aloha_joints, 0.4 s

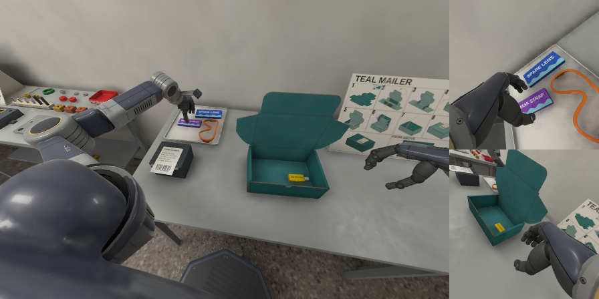R joints 49 64 -40 82 88 -102 -24, 494 -237 152, -15 23 -96, 61 78 9, 46, tips 15 16 124, 21 77 125, 4 77 125, -12 77 122, -28 80 109. L joints 70 84 -87 78 65 -59 31, 570 461 57, 0 0 -100, -95 -33 0, 58, tips 15 -10 124, 24 -83 125, 7 -83 126, -10 -40 66, -21 -39 59. Torso joints 413. Base. Head 27 49. Camera 102 35 521, 58 30 -76, 45 -89 0
[1.229, 1.468, -1.512, 1.367, 1.142, -1.034, 0.549, 0.60, 0.015, -0.010, 0.124, 0.024, -0.083, 0.125, 0.007, -0.083, 0.126, -0.010, -0.040, 0.066, -0.021, -0.039, 0.059, 0.864, 1.121, -0.700, 1.438, 1.538, -1.774, -0.419, 0.48, 0.015, 0.016, 0.124, 0.021, 0.077, 0.125, 0.004, 0.077, 0.125, -0.012, 0.077, 0.122, -0.028, 0.080, 0.109, 0.413, 0.000, 0.000, 0.000, 0.469, 0.859]

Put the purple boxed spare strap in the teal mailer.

[1.233, 1.407, -1.565, 1.366, 1.076, -0.972, 0.577, 0.60, 0.015, -0.010, 0.124, 0.024, -0.083, 0.125, 0.007, -0.083, 0.126, -0.010, -0.040, 0.065, -0.021, -0.039, 0.059, 0.865, 1.115, -0.703, 1.440, 1.535, -1.771, -0.423, 0.48, 0.015, 0.016, 0.124, 0.021, 0.077, 0.125, 0.004, 0.077, 0.125, -0.012, 0.077, 0.122, -0.028, 0.079, 0.109, 0.416, 0.000, 0.000, 0.000, 0.467, 0.860]
